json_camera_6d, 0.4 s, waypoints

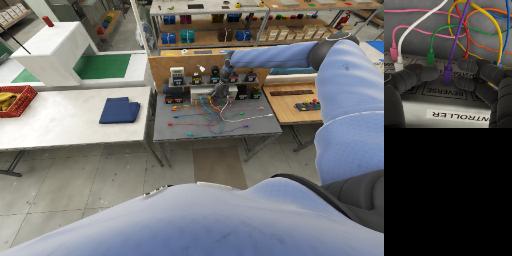R 224 -253 1080, -1 41 91, -99 14 -7, 26, tips 0 -25 159, 15 23 160, -15 24 160. Base. Camera 879, 0 -52 -85
{"arm": {"position": [0.224, -0.253, 1.080], "rotation": [0.154, 0.902, -0.402, -0.988, 0.136, -0.073], "gripper": 0.026, "thumb": [0.000, -0.025, 0.159], "index": [0.015, 0.023, 0.160], "middle": [-0.015, 0.024, 0.160]}, "base": [0.000, 0.000, 0.000]}

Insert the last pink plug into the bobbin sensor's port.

{"arm": {"position": [0.225, -0.253, 1.074], "rotation": [0.150, 0.903, -0.403, -0.989, 0.132, -0.072], "gripper": 0.026, "thumb": [0.000, -0.026, 0.159], "index": [0.015, 0.025, 0.160], "middle": [-0.015, 0.025, 0.160]}, "base": [0.000, 0.000, 0.000]}
